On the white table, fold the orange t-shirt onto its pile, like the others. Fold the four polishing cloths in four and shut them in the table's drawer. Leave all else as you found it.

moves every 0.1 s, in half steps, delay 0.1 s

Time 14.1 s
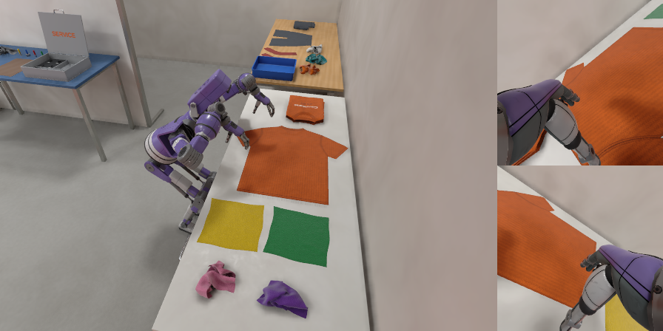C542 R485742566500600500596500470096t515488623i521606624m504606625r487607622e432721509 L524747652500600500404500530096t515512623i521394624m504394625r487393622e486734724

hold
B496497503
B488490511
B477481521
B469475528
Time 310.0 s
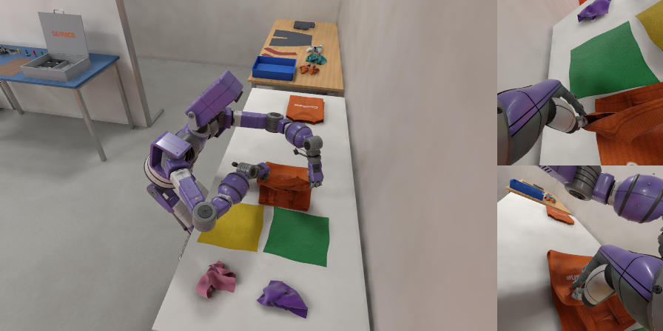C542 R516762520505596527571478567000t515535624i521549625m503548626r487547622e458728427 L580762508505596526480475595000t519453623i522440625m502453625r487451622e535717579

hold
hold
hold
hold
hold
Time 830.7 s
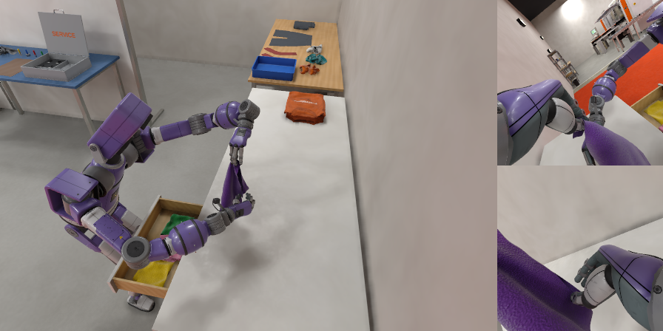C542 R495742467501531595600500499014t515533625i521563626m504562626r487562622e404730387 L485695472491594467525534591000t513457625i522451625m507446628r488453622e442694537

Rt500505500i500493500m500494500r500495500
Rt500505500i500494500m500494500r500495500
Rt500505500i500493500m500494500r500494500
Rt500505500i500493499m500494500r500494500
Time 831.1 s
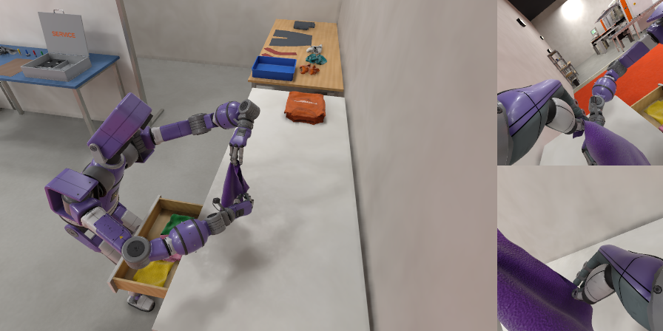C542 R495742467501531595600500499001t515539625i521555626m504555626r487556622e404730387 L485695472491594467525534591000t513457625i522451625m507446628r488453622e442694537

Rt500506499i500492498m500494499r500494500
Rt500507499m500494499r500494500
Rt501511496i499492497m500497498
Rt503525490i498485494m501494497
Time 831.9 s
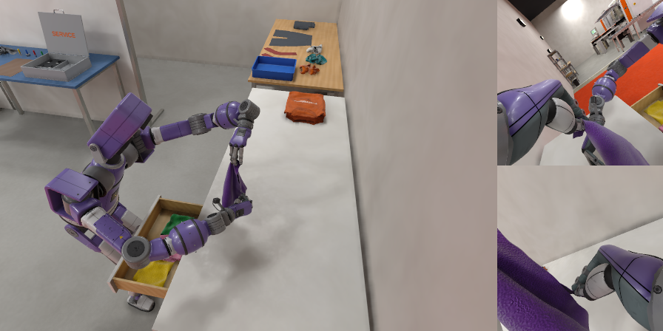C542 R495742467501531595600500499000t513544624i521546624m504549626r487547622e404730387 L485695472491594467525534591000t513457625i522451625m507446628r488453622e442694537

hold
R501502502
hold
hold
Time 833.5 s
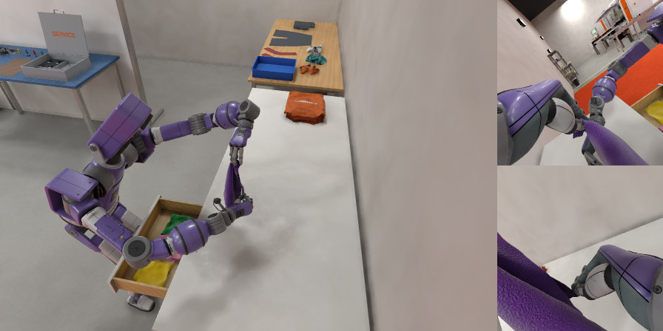C542 R495743468501531595600500499000t514543624i522547625m507549626r487547622e404730388 L485695472491594467525534591000t513457625i522451625m507446628r488453622e442694537

hold
hold
hold
hold
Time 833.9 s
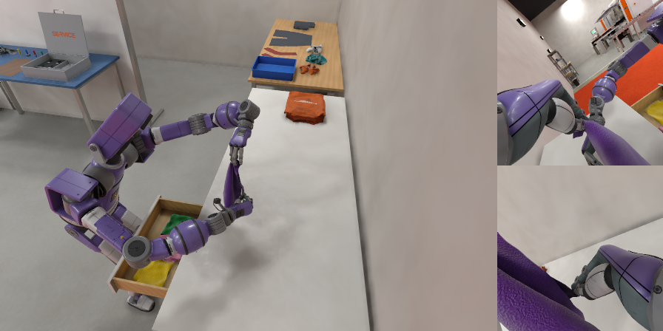C542 R495743468501531595600500499000t514543624i522547625m507549626r487547622e404730388 L485695472491594467525534591000t513457625i522451625m507446628r488453622e442694537

hold
hold
hold
hold
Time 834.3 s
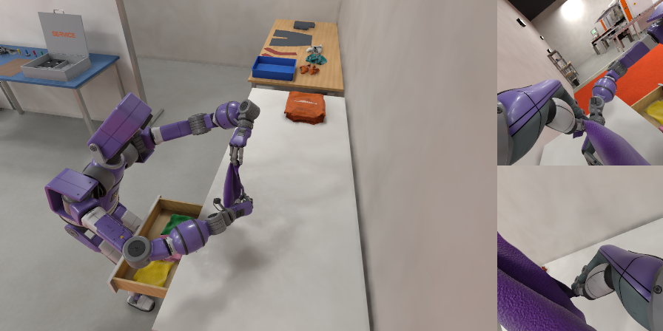C542 R495743468501531595600500499000t514544624i522547625m507549626r487547622e404730388 L485695472491594467525534591000t513457625i522451625m507446628r488453622e442694537

hold
hold
hold
hold
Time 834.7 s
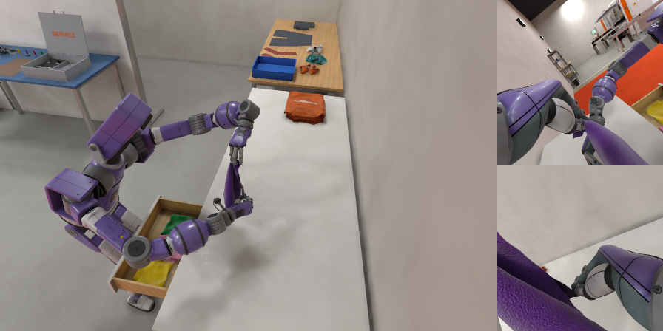C542 R495743468501531595600500499000t514544624i522547625m507549626r487547622e404730388 L485695472491594467525534591000t513457625i522451625m507446628r488453622e442694537

hold
hold
hold
hold
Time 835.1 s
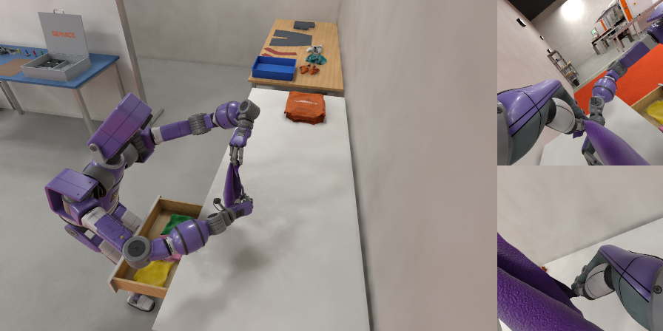C542 R495743468501531595600500499000t514544624i522547625m507549626r487547622e404730388 L485695472491594467525534591000t513457625i522451625m507446628r488453622e442694537

hold
hold
hold
hold
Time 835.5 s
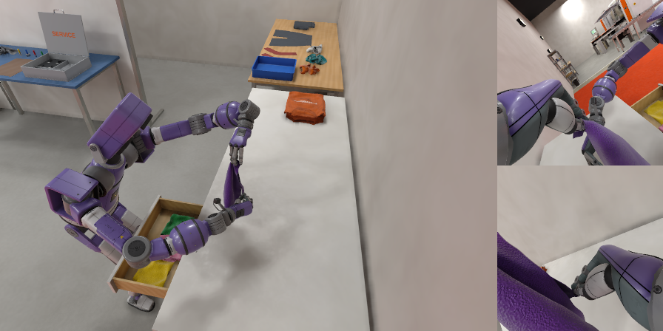C542 R495743468501531595600500499000t514544624i522547625m507549626r487547622e404730388 L485695472491594467525534591000t513457625i522451625m507446628r488453622e442694537

hold
hold
Rt505535481
Rt504524488i498489494m498495496r500504500
Rt502502497i499504499m498506499r499515501
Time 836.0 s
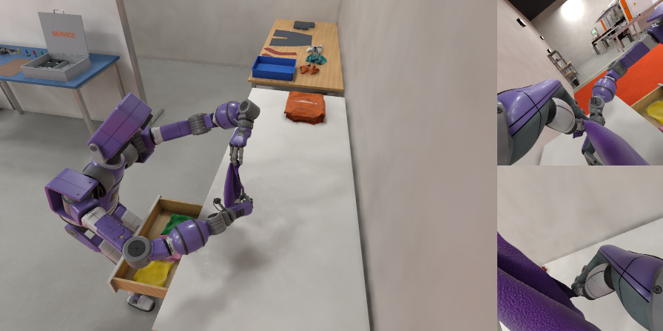C542 R495743468501531595600500499000t514544624i522547625m507550626r487547622e404730388 L485695472491594467525534591000t513457625i522451625m507446628r488453622e442694537

Rt501485500i500513500m498513500r499517500
Rt502481501i500516501m499513500r501512500
Rt503480501i500519500m499515500r501508499
Rt501491500i499512500m499509500
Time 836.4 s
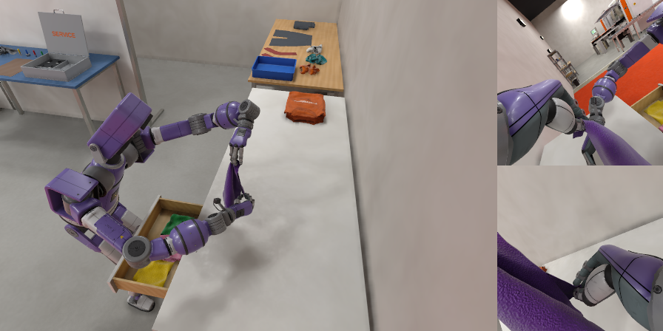C542 R495743468501531595600500499016t515531624i521561625m504562625r487563622e404730388 L485695472491594467525534591000t513457625i522451625m507446628r488453622e442694537

Rt500499500i500503500m500503500
hold
hold
hold
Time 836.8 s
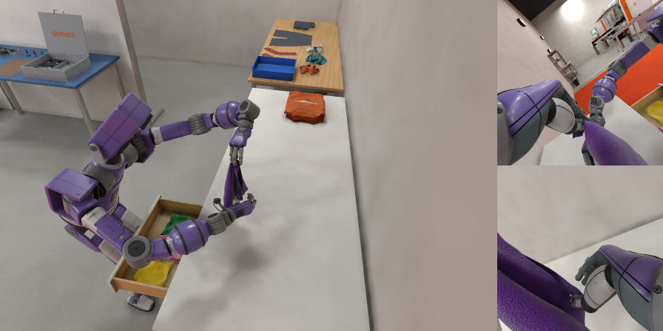C542 R495743468501531595600500499026t515526624i521567625m504567625r487567621e404730388 L485695472491594467525534591000t513457625i522451625m507446628r488453622e442694537

Ri500499500
hold
R500498496t500494500i500506500m500506500r500506500
R502494489t500489500i500512500m500511500r500512500
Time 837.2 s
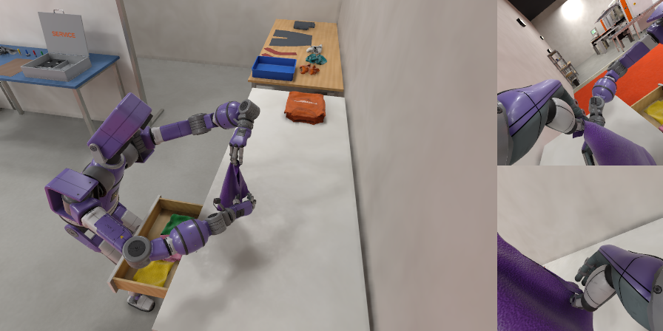C542 R495743468501531595600500499025t515527624i521566625m504567625r487567621e404730388 L485695472491594467525534591000t513457625i522451625m507446628r488453622e442694537

R503490480t500488500i500512500m500512500r500512500
R506486470
R505484462
R505484456
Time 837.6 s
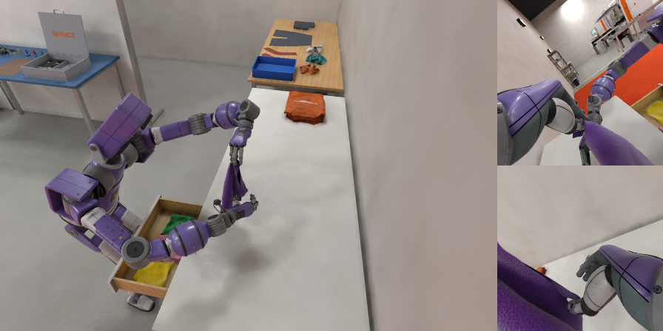C542 R496740463501531595600500499049t515515624i521579625m504579625r487579621e403729386 L485695472491594467525534591000t513457625i522451625m507446628r488453622e442694537

R504484454502500499500
R501486455
R497492458500500500500 L500500500500502500500
R496496459498498501500 L500500500500506500500
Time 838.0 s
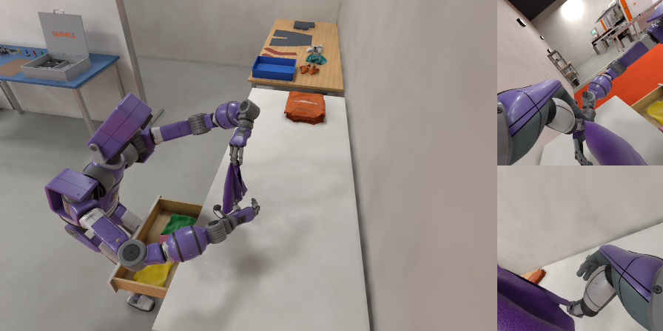C542 R497737453501530595600500499050t515514624i521579625m504580625r487580621e401729383 L486695472491594467525534591000t513457625i522451625m507446628r488453622e443694537

R491498459496498501500 L497500499502510499500
R489500459496496500500 L490500497504514499500
R485500459493496498500 L485502495504516499500
R483502459494496500500 L482502496504516499500
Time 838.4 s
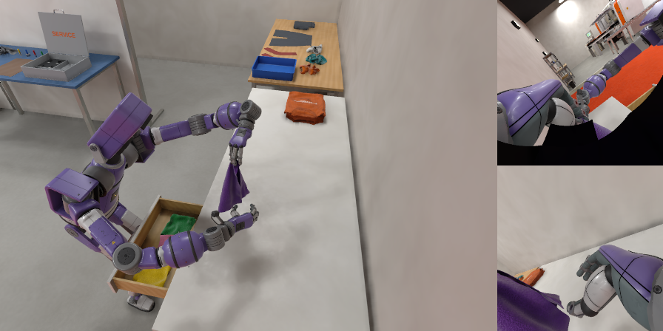C542 R495737444499533594600500501050t515514624i521579625m504580625r487580621e398729380 L484696472489594469533533589000t513457625i522451625m507446628r488453622e443692533

R481500460494496500500 L479502495504516499500
R478502463494494500500 L475502494504518499500
R477502468494494500500e484488480 L472502493502518499500
R479502472494494500500 L470502494502516499500
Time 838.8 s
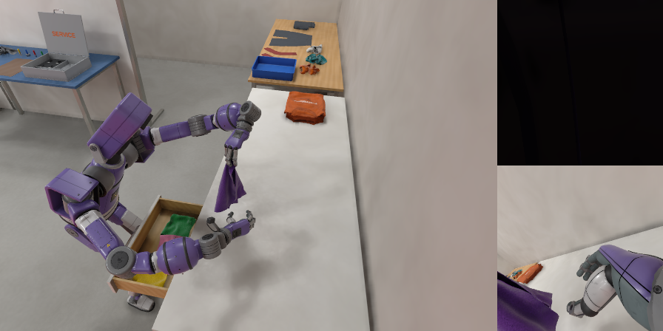C542 R490737436496538592600500504050t515514624i521579625m504580625r487580621e395727375 L479696471486595473544530585000t513457625i522451625m507446628r488453622e443693531

R478502476493496498500 L470502494504516499500
R478502480493496498500 L472502493504518499500
R480504486494494500500 L474502493502518499500
R480504492494494500500 L474502493502518499500
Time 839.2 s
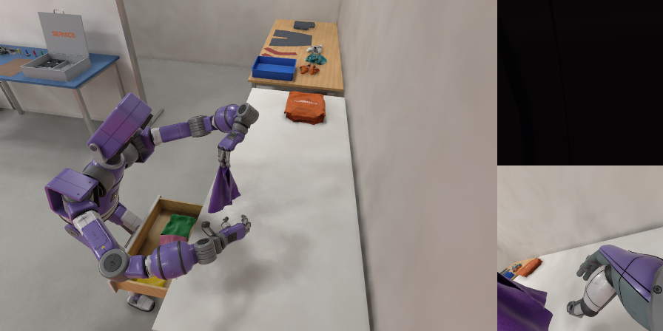C542 R486738431493542590600500508050t515514624i521579625m504580625r487580621e391726372 L473697470484596477554528579000t513457625i522451625m507446628r488453622e443693530

R482502496496494500500 L476502492504516499500
R480502499496492500500 L476502492503516497500
R478504499496492500500 L476502492501516497500e499494498
R478504499496492500500 L476504492501516497500e498496501
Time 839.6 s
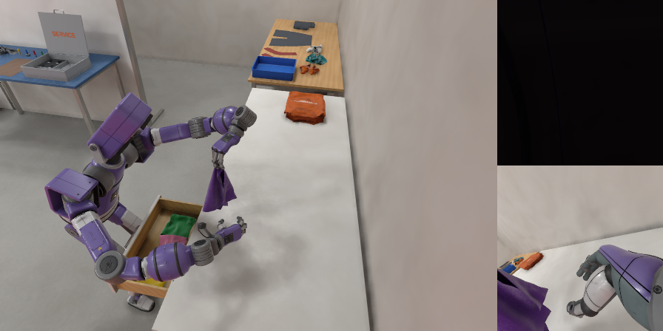C542 R481739430489546588599500513050t515514624i521579625m504580625r487580621e389726370 L468697468483597481564526572000t513457625i522451625m507446628r488453622e443693529

R477506500496492500500 L474502493503516497500e503500490
R477506500495492498500 L475502490503518497500e500504487
R474508499495494498500 L475504490502518499500
R473506501496494500500 L475504490502516499500
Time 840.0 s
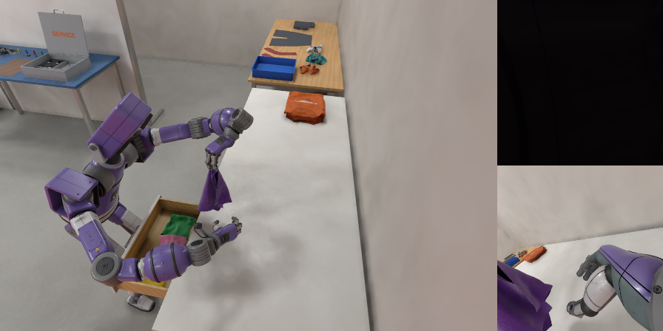C542 R476740430485549586598499518050t515514624i521579625m504580625r487580621e387726368 L462698467483597484573523564000t512457625i522451625m508445628r488453622e444693527

R474506503496492500500 L473502491503516497500
R472506504496492500500 L473502491503518497500
R470508505496492500500 L473504491501518497500
R469508503496492500500 L472504489501516497500
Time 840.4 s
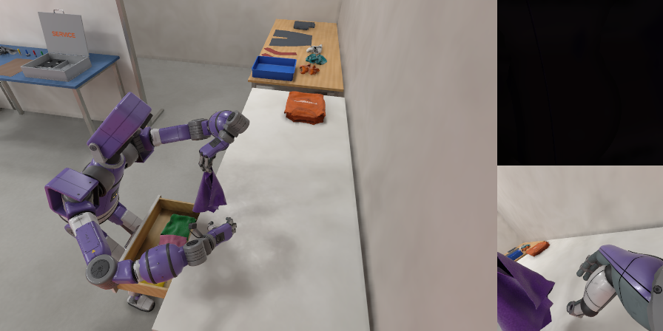C542 R470742431481552583597499523050t515514624i521579625m504580625r487580621e383726366 L457698465483598488581520555000t512457625i522451625m508445628r488453622e444694524

R472508504496492500500 L475502490503514497500
R474506505496494500500 L478502491504514499500
R478506504496496500500 L482502492502512499500
R482504504 L486502492500508500500e499496496
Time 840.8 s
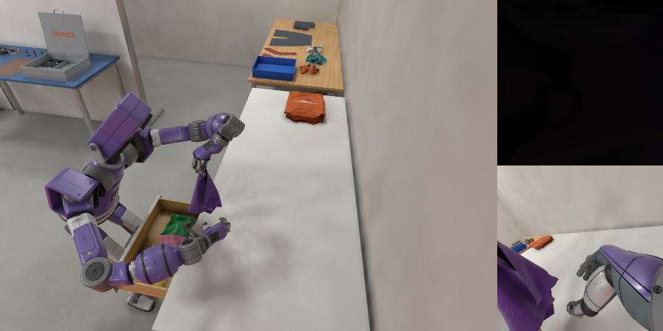C542 R464743431477555580596500528050t515514624i521579625m504580625r487580621e380726364 L451699463484598492587518546000t512457625i522451625m508445628r488453622e444694522

R490502502500498500500 L492500496500504500500e498494501
R496500500500498500500e499494498 L496500500500502500500e499496503
R500498500
hold
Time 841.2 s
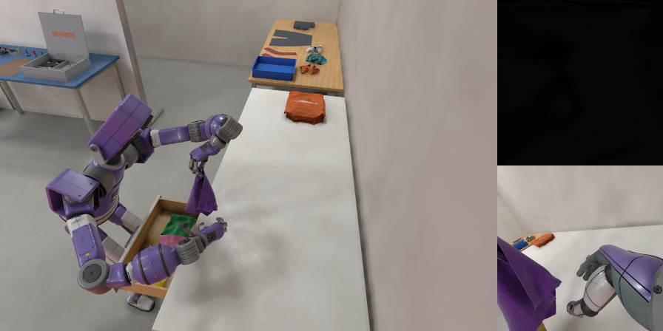C542 R462744432476555580596500529050t515514624i521579625m504580625r487580621e380725364 L450699462484598492588518543000t512457625i522451625m508445628r488453622e444693522

hold
hold
hold
hold
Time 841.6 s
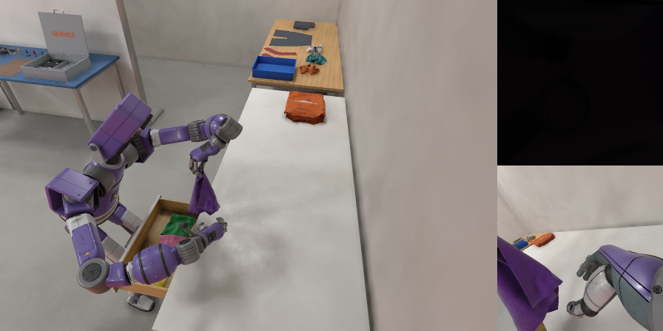C542 R462744432476555580596500529050t515514624i521579625m504580625r487580621e380726364 L450699462484598492588518544000t512457625i522451625m508445628r488453622e444693522

hold
hold
hold
hold
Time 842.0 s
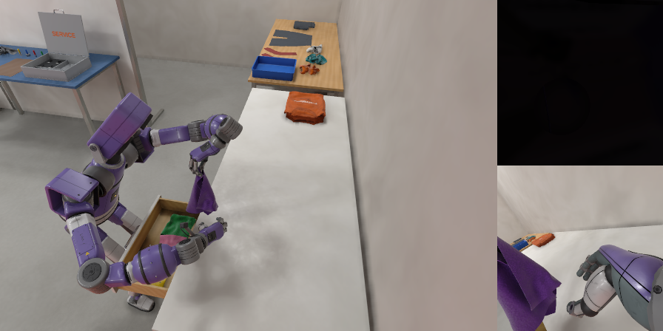C542 R462744432476555580596500529050t515514624i521579625m504580625r487580621e380726364 L450699462484598492588518544000t512457625i522451625m508445628r488453622e444693522

hold
hold
hold
hold
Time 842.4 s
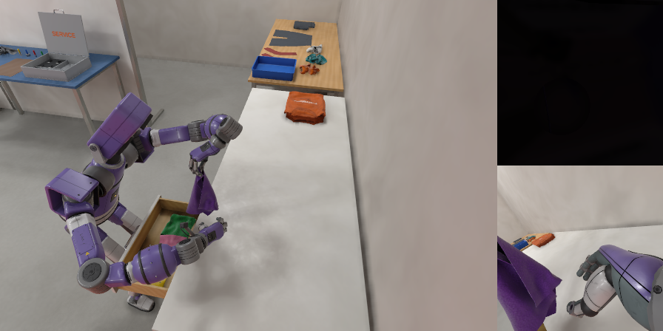C542 R462744432476555580596500529050t515514624i521579625m504580625r487580621e380726364 L450699462484598492588518544000t512457625i522451625m508445628r488453622e444693522

hold
hold
hold
hold
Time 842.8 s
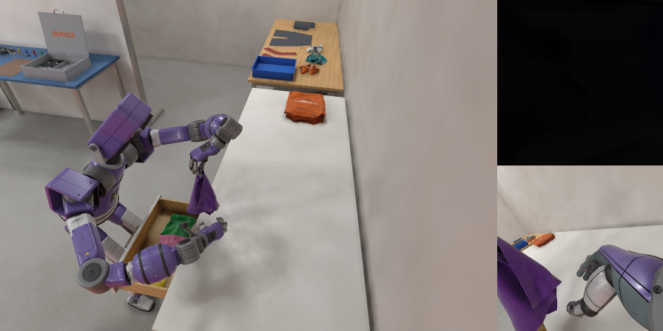C542 R462744432476555580596500529050t515514624i521579625m504580625r487580621e380726364 L450699462484598492588518544000t512457625i522451625m508445628r488453622e444693522

hold
hold
hold
hold
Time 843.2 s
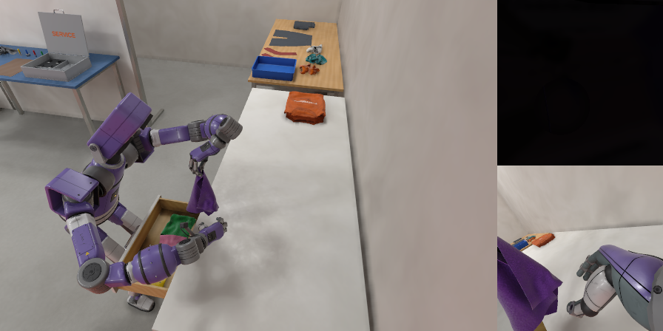C542 R462744432476555580596500529050t515514624i521579625m504580625r487580621e380726364 L450699462484598492588518544000t512457625i522451625m508445628r488453622e444693522

hold
hold
hold
hold
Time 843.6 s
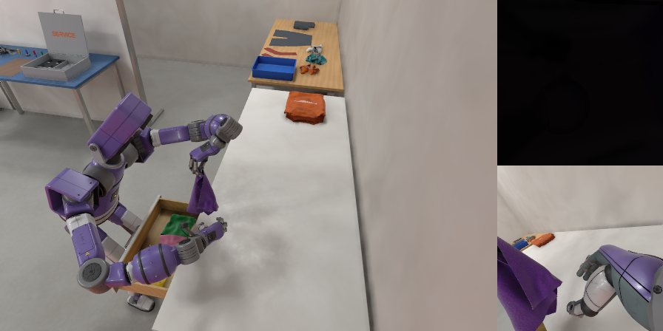C542 R462744432476555580596500529050t515514624i521579625m504580625r487580621e380726364 L450699462484598492588518544000t512457625i522451625m508445628r488453622e444693522

hold
hold
hold
hold
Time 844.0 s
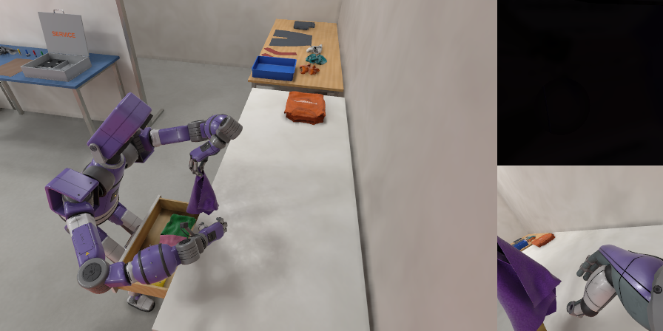C542 R462744432476555580596500529050t515514624i521579625m504580625r487580621e380726364 L450699462484598492588518544000t512457625i522451625m508445628r488453622e444693522

L503498501499498498500
R501500497500502500500 L505498502499494498500
R500500496 L508498504500492500500
R499502492501504502500 L510500503500488500500
R501502491503504501500 L511500502500484500500
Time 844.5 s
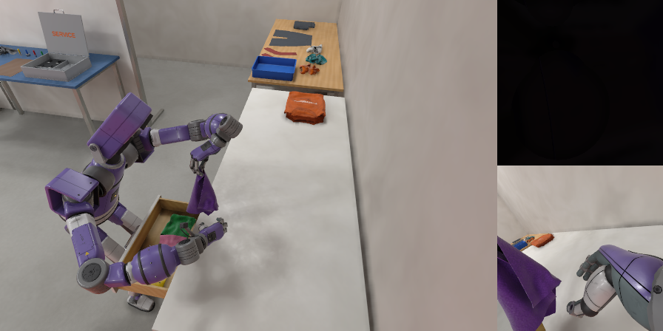C542 R462744431477555580596500528050t515514624i521579625m504580625r487580621e379726363 L451699462485598491586517547000t512457625i522451625m508445628r488453622e444693524

R501502491502504499500 L512498504500484500500
R501502491502504499500 L513498506500484500500
R500502489501504502500 L513498506500482500500
R500502489501504502500 L513500506500482500500
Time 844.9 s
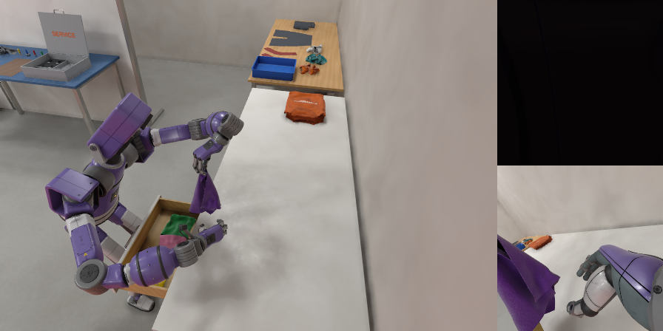C542 R462744429479554582597500525050t515514624i521579625m504580625r487580621e378726363 L454699463486598490580517558000t512457625i522451625m508445628r488453622e444694527

R501502491502506499500 L512500504500482500500
R500504494502506499500 L512498504500482500500
R499502492503504501500 L513498506500482500500
R501502491503504501500 L511498507500482500500
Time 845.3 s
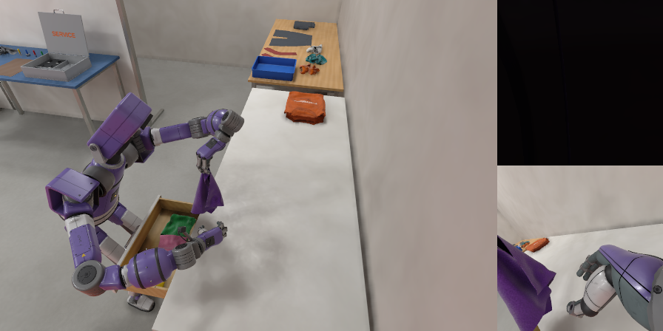C542 R462745427482553583598500521050t515514624i521579625m504580625r487580621e376726362 L457698464487598488571517568000t512457625i522451625m508445628r488453622e443694531

R501502491502504499500 L512498504500482500500
R501502491500504500500 L512498504500482500500
R501502491501506502500 L512498504500482500500
R502502493503506501500 L513500506499482498500
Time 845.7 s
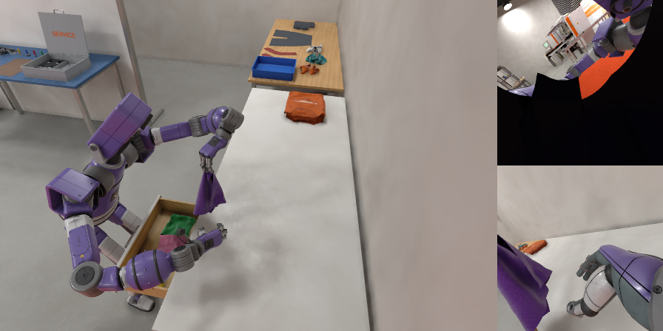C542 R463745425484552584598500518050t515514624i521579625m504580625r487580621e374726361 L459698465489598487562517577000t512457625i522451625m508445628r488453622e443694535

R500502494 L511500507499482498500e494496525
R500502494502504499500 L511498507500484500500
R500502494 L512498504500484500500
R500502494501506502500 L512498504500482500500
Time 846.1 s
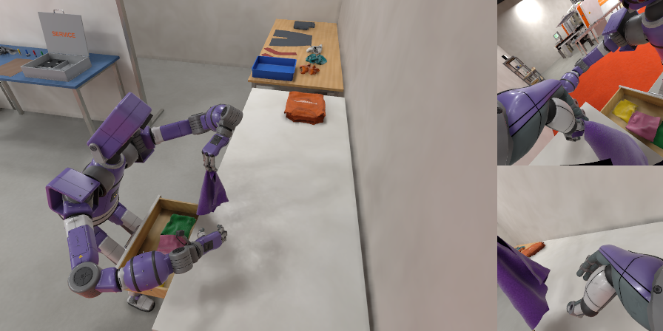C542 R463745424487551585599500515050t515514624i521579625m504580625r487580621e373727360 L462698466491599485552517584000t512457625i522451625m508445628r488453622e442694539

R500502496 L513498506500482500500
R500502496502504499500 L511498507500484494500
R502502495502504499500 L510500505500486489500
R500500496502504499500 L510498505500488487500
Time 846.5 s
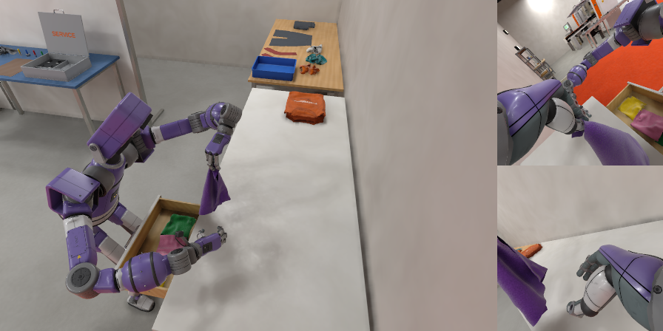C542 R463746423490550586599500512050t515514624i521579625m504580625r487580621e372727360 L465698468496599485541516590000t512457625i522451625m508445628r488453622e441694543

R500502496502504499500 L510498505500488487500
R500502496503504501500 L511498507500488487500
R500502494503504501500 L511500507500488487500
R500502494502504499500 L510500505500488487500
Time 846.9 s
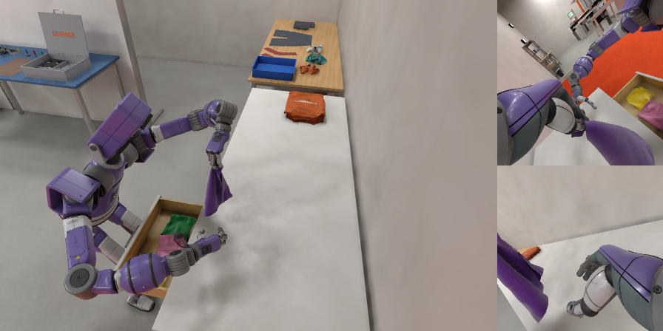C542 R463746422492549587600500509050t515514624i521579625m504580625r487580621e371727360 L467697469506599484534512593000t512457625i522451625m508445628r488453622e440693547

R500502496 L510500505501486487500
R500502496500504500500 L510498505501488487500
R500502496 L513498506500488487500
R500502496502504499500 L513500506500488487500
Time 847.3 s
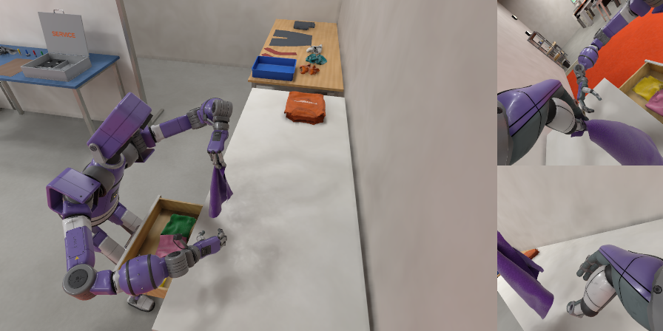C542 R463747421495548587600500506050t515514624i521579625m504580625r487580621e369727359 L470697470517598486527509596000t512457625i522451625m508445628r488453622e439693550

R500502496502504499500 L510500505500488487500
R499502496503504501500 L510498505500488487500e490490519
R500502496503504501500 L510498505500488487500e491490516
R500502496 L511500507500488487500
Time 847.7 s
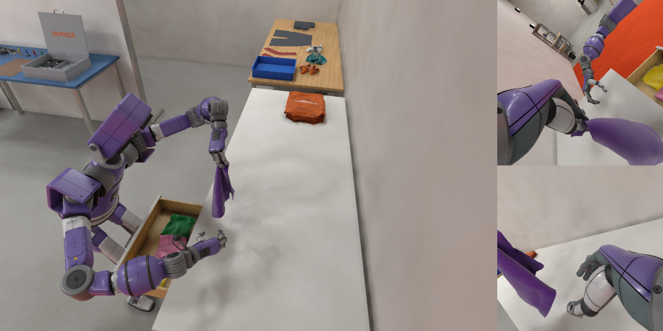C542 R464747420497547588600500503050t515514624i521579625m504580625r487580621e368728359 L473697471528595488519507598000t512457625i522451625m508445628r488453622e437692554

R500502496502504499500 L513500506500488487500
L510498505500486487500
R500502496500504500500 L510500505501486487500
R501502497500504500500 L510500505501488487500
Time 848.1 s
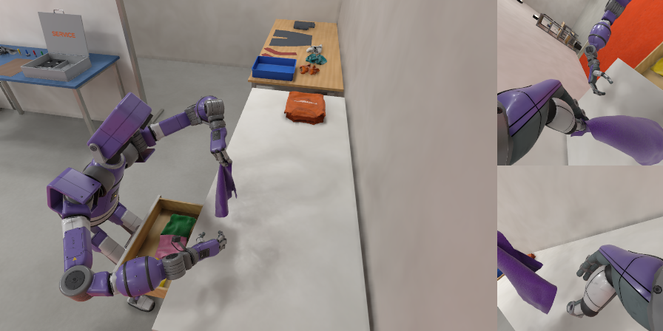C542 R464747419499546589600500501050t515514624i521579625m504580625r487580621e367728358 L476697472537592491510506599000t512457625i522451625m508445628r488453622e435691556

R501502497502504499500 L510500505500488487500
R499502498503504501500 L510500505500488487500
R499502498503504501500 L510502505500488489500
R501502497502504499500 L508500505502488489500
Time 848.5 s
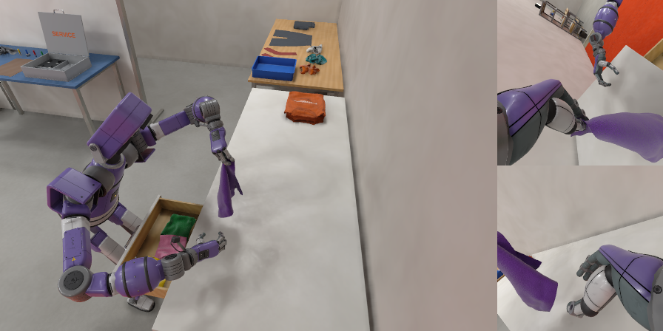C542 R464747419502545589600500498050t515514624i521579625m504580625r487580621e366728358 L478697473546588495501505600000t512457624i522451625m508445628r488453622e434691558

R500502496502504499500 L508500505501488487500
L508500504500488487500
R499502498500504500500 L508502504500488487500
R502502499502504499500 L508500505500488487500
